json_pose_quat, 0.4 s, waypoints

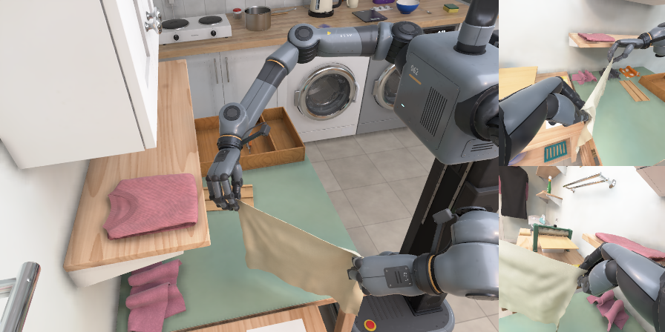R 648 129 1089, -12 51 -85, 63 70 32, 0, tips 16 47 120, 24 55 124, 6 54 123, -13 51 121. L 420 345 1088, 0 -64 -77, -100 -2 2, 0, tips 16 -42 124, 24 -53 126, 6 -47 124, -14 -43 56. Base. Camera 681 720 1699, -9 -76 -64, -99 16 -5
{"right": {"position": [0.648, 0.129, 1.089], "rotation": [0.146, -0.311, -0.911, -0.228], "gripper": 0.000, "thumb": [0.016, 0.047, 0.120], "index": [0.024, 0.055, 0.124], "middle": [0.006, 0.054, 0.123], "ring": [-0.013, 0.051, 0.121]}, "left": {"position": [0.420, 0.345, 1.088], "rotation": [0.246, 0.675, -0.654, 0.235], "gripper": 0.000, "thumb": [0.016, -0.042, 0.124], "index": [0.024, -0.053, 0.126], "middle": [0.006, -0.047, 0.124], "ring": [-0.014, -0.043, 0.056]}, "base": [0.000, 0.000, 0.000]}

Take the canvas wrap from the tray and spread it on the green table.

{"right": {"position": [0.605, 0.031, 0.978], "rotation": [0.086, -0.271, -0.932, -0.224], "thumb": [0.019, 0.055, 0.117], "index": [0.023, 0.046, 0.120], "middle": [0.006, 0.051, 0.122], "ring": [-0.013, 0.052, 0.121]}, "left": {"position": [0.369, 0.239, 0.978], "rotation": [0.226, 0.722, -0.629, 0.177], "thumb": [0.019, -0.064, 0.114], "index": [0.023, -0.037, 0.119], "middle": [0.006, -0.039, 0.119], "ring": [-0.013, -0.042, 0.057]}}
